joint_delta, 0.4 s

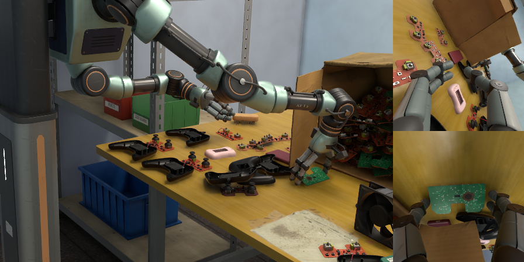R joints 41 25 38 34 -90 160, 571 -417 18, -2 29 -96, -100 0 2, 111, tips 0 -64 146, 12 64 147, -12 63 147. L joints 15 -8 73 65 -68 57, 577 -40 108, 33 -90 -27, -50 -41 76, 19, tips 0 19 145, 12 -17 146, -12 -18 146. Torso joints 712. Camera -679 -1439 654, 59 74 -31, 79 -62 4

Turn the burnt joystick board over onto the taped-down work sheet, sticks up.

R501501502501498500488t500506500i500493500m500493500 L500500500500500500501t500500500i500500500m500499500
